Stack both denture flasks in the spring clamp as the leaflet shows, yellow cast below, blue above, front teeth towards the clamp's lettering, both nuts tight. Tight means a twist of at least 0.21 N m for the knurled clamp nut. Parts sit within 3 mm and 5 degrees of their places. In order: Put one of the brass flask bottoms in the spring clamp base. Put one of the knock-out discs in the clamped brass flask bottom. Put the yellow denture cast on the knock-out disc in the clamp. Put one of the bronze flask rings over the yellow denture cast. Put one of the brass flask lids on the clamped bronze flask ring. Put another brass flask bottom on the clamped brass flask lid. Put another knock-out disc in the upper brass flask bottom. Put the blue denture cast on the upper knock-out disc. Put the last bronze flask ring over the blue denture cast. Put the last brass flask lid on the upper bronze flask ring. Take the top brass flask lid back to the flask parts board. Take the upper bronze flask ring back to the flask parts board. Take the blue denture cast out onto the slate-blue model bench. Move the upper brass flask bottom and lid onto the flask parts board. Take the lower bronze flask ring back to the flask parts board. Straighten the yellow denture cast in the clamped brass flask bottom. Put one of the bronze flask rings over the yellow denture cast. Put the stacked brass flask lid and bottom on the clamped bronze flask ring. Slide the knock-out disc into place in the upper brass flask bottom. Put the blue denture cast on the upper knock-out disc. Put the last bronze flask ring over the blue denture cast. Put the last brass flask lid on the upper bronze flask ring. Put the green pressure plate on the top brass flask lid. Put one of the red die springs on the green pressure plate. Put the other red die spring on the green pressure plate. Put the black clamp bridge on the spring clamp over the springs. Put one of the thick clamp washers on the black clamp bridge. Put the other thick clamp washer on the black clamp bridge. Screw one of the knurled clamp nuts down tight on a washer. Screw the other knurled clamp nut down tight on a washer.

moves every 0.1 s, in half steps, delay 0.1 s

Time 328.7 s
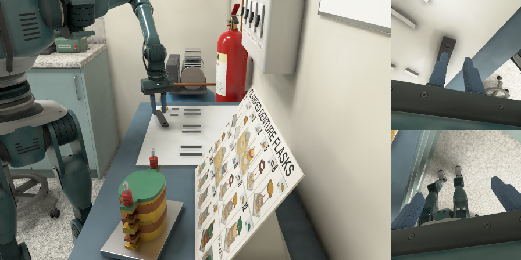C526 R388535374500600500423500436110e315491357 L467613522500600499407500463026e443507573

L501506551503510500500
L500502530501506501500
L501500513500502500500
hold
hold
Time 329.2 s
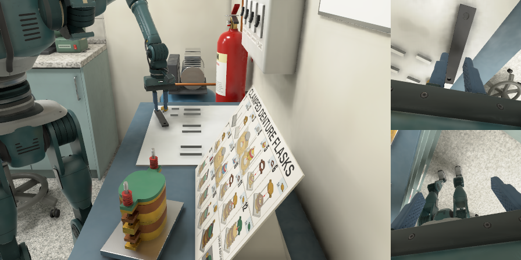C526 R388535374500600500423500436110e315491357 L467614535500600500404500470026e437502574

L499506501500500500516
L497514503500502500500
L500520503
L499524501
L500528500
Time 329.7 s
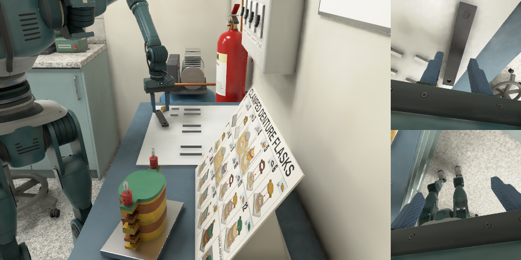C526 R388535374500600500423500436110e315491357 L467617536500600500404500471042e439503573

L500530500e517520498
L500524500e510520499
L500518500
hold
L500502500
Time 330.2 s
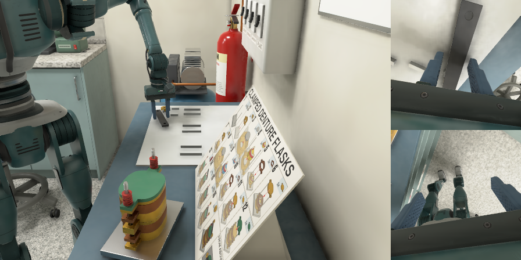C526 R388535374500600500423500436110e315491357 L467624536500600500404500471042e443508573

hold
hold
L500500500499500501460
L500500500499500501460
L500500500500500500463
hold
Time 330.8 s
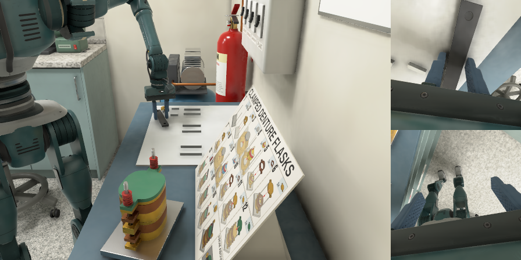C526 R388535374500600500423500436110e315491357 L467624536500600500404499471028e443508573

hold
hold
L500498500
L500488500
L499474493500502500500
L498462469500506500500
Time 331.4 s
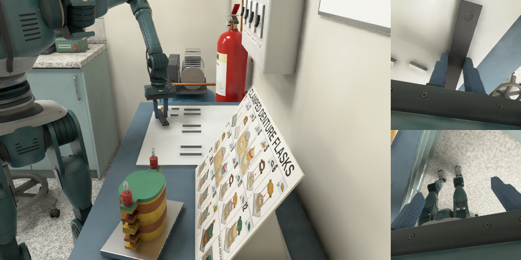C526 R388535374500600500423500436110e315491357 L467622536500600500404500471025e442507573

L499452443500508500500
L501450425501510501500
L502454414500512503500e530520488
L502458408499514501500
L502458405500516500500
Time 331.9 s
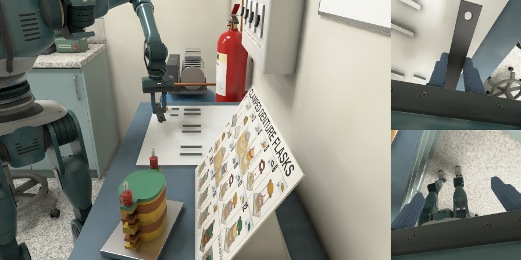C526 R388535374500600500423500436110e315491357 L468610517499600500402499480025e445507572

L501460404500516500500
L501462404499516501500
L502464405500518503500
L502464405500518503500
L502466405499518501500
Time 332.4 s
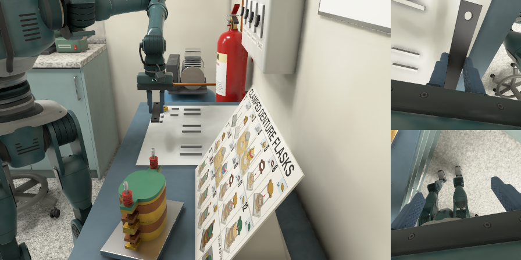C526 R388534374500600500423500436110e315491357 L469600490497600500400497496025e463515561

L501466404499518501500
L502466402500518500500
L504468404500518500500e560512403
L504470404500516503500
L504468401499514501500
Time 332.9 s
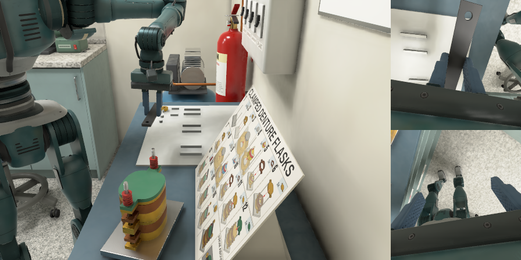C526 R388534374500600500423500436110e315491357 L470591463496600501401496513025e482522538

L501470401499514501500
L502472402500514500500
L504472401500512500500
L502472400499510501500
L502476400e502492402
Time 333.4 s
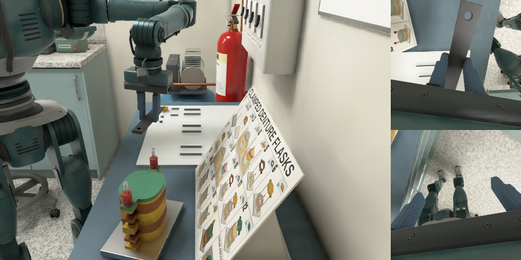C526 R388535374500600500423500436110e315491357 L471583435495600502403495526025e491522509

L504476401e495488401
L504478401e489488406
L504482398
L502486397
L504492398
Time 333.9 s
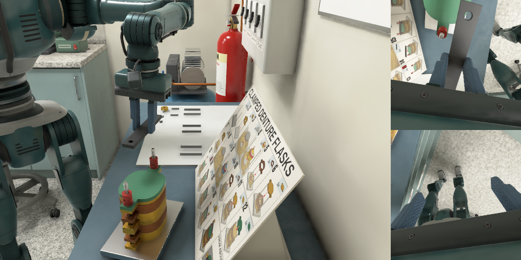C526 R388534374500600500423500436110e315492357 L472578406495600502404494527025e489520482

L504502407
L503512421
L503520451
L502522479
L503514494
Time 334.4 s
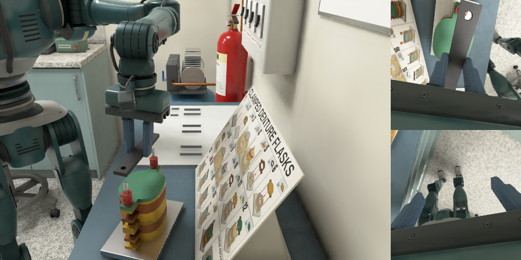C526 R388535374500600500423500436110e315491357 L472581386495600502404495527025e480521461

L503504500
hold
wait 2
L500502500497500500500
L500508500
L500514500
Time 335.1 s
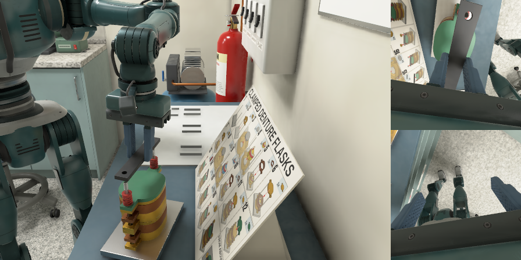C526 R388535374500600500423500436110e315492357 L473582386496600500404496527025e480522461

L500512500
L500510500
L500508500
L500510500
L501514499
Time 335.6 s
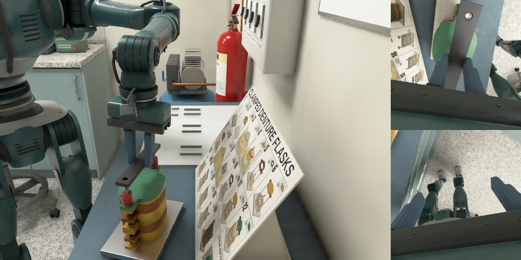C526 R388535374500600500423500436110e315492357 L473586386496600500404496527025e480524461

L503516500
L501516501
L501514501499500499500
L500512500497500494500
L499508499496500490500
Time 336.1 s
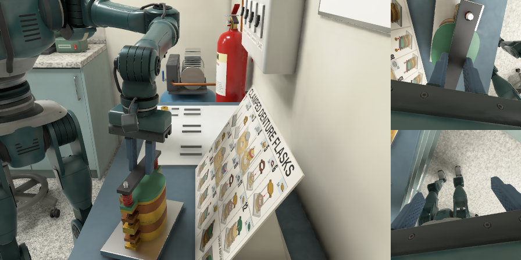C526 R388535374500600500423500436110e315492357 L473590386496600500404496527025e480526461

L500504500499500493500
hold
L500502500
hold
hold
L500502500500500500510
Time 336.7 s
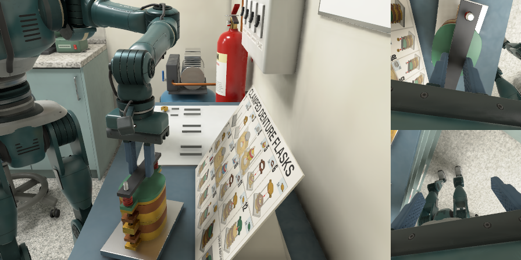C526 R388535374500600500423500436110e315492357 L473591386501600499404501527025e480526461

L500502500500500500509
hold
hold
L500494500
L500480500
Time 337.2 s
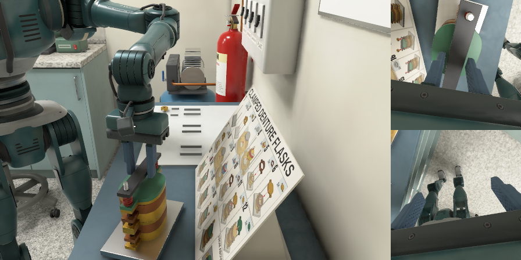C526 R388535374500600500423500436110e315492357 L473592386501600499404501527034e480526461

L504466516
L510456546
L518460573499496499500
L528480592497488500500
L535500596496478501500
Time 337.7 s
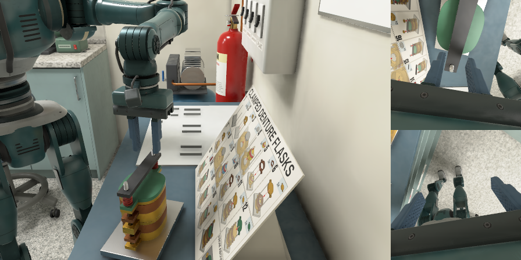C526 R388535374500600500423500436110e315492357 L476583398501600498403502525034e485522470

L536514592494468503500
L536520586493464504500
L535522579494464503500
L534524572493462501500e502500585
L534526566492462500500
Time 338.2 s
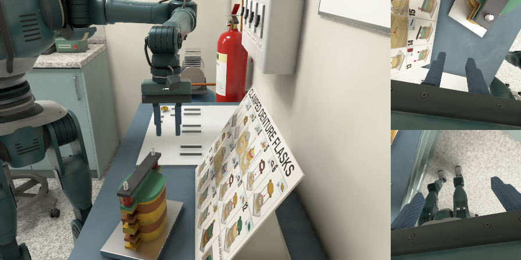C526 R388534374500600500423500436110e315492357 L485587422502600491400501494034e491523499

L537528564493464498500
L539528562493464498500
L540528561492464500500
L543530561493464498500
L547534563494464497500
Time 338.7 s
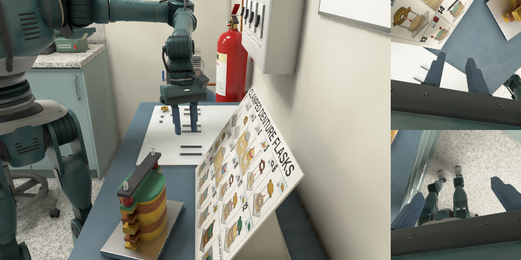C526 R388535374500600500423500436110e315491357 L496594440507599485409500459034e489524520

L553536563492462497500
L561540563493464495500
L570544563494468497500
L579548555496478498500
L586548543499490499500
